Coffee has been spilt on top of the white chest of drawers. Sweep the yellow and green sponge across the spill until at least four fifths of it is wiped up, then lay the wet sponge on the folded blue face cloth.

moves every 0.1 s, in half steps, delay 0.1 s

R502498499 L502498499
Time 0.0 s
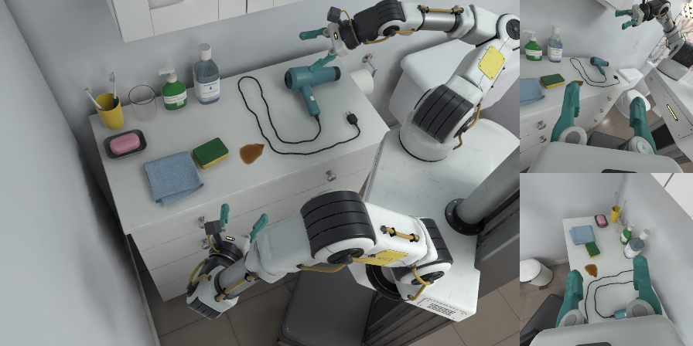C559 R541682448417556501477464590072e660670453 L505705352535513593593487466072e534636311

R494508496499500498500
R480524496498498495500
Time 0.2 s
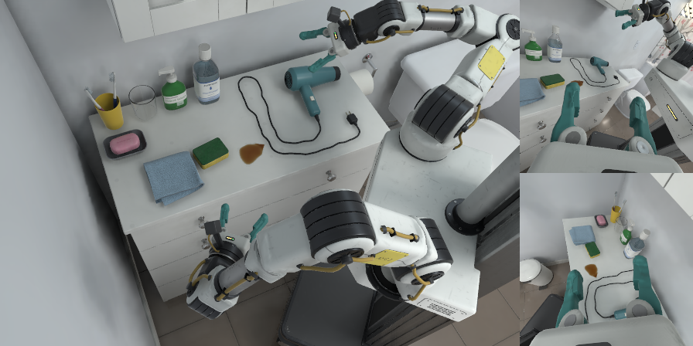C559 R541682448417556501477464591072e660670453 L505705352535513593593487466072e534636311

R461546492498496490500
R440568490495492485500
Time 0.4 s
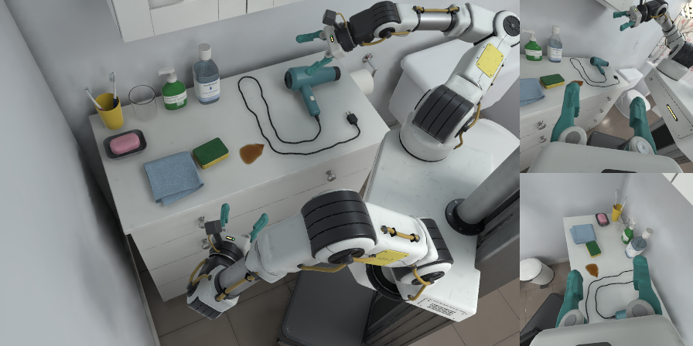C559 R538685447419558500475466591072e658668455 L505705352535513593593487466072e534635311

R428582487496492482500
R423588487495492480500
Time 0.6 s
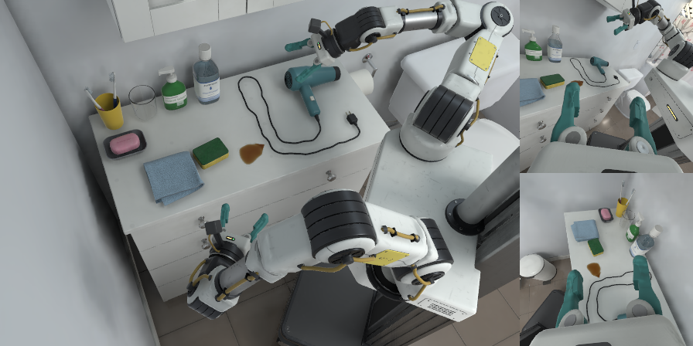C559 R532693446422563496471469590072e652666459 L505705352535513593593487467072e534635311

R425588486495492480500
R425588486495492480500
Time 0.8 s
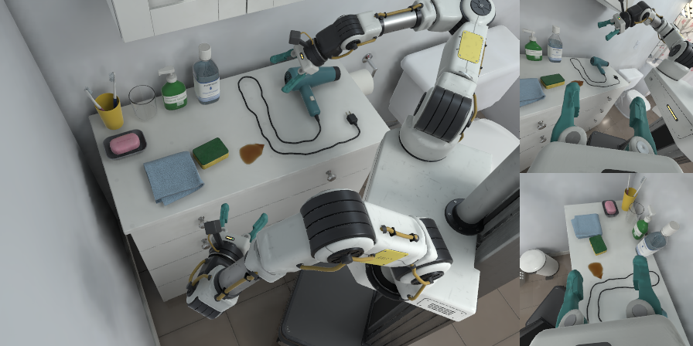C559 R524702445427568493466473590072e641663463 L505705352535513593593487467072e534635311

R425588486495492480500
R423590485495492480500
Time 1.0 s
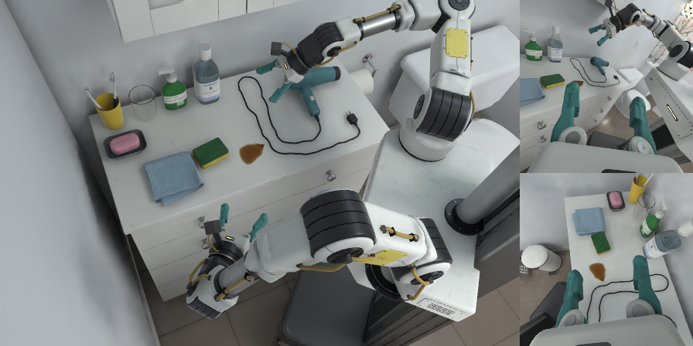C559 R516711444432572490462477590072e630664467 L505705352535513593593487467072e534635311

R423590487494492483500
R425588486495494485500
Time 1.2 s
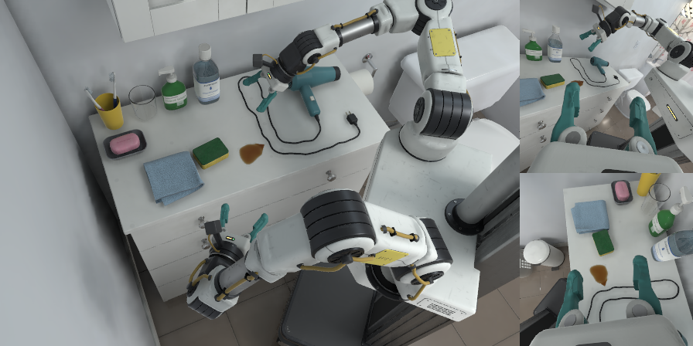C559 R508720442437577486458482589072e618666469 L505705352535513593593487467072e534635311

R427590485495494485500
R429592484497494484500
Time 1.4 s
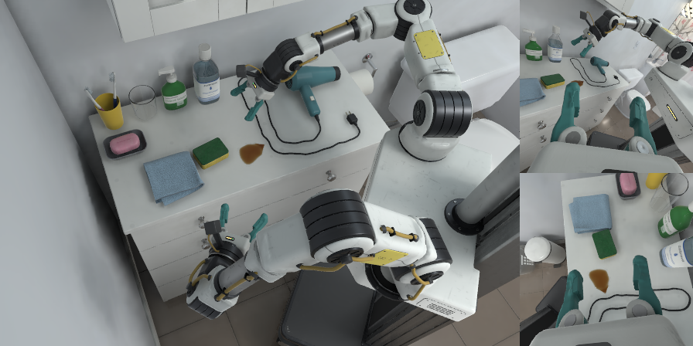C559 R500729441442580483455486588072e608670469 L505705352535513593593487467072e534635311

R435594483496492482500
R444592484495492480500
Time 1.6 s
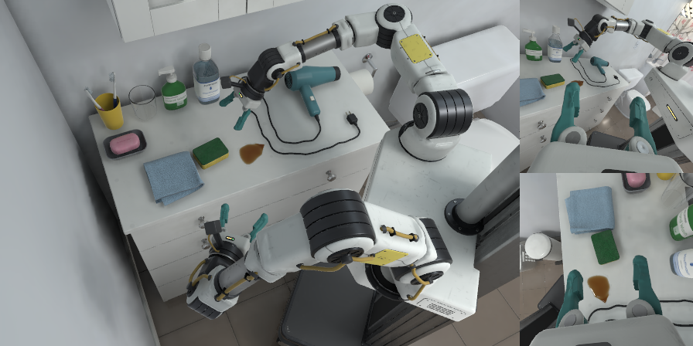C559 R493738440447583480452490587072e598676468 L505705352535513593593487467072e534635311

R458582484495492480500
R474566487495494485500
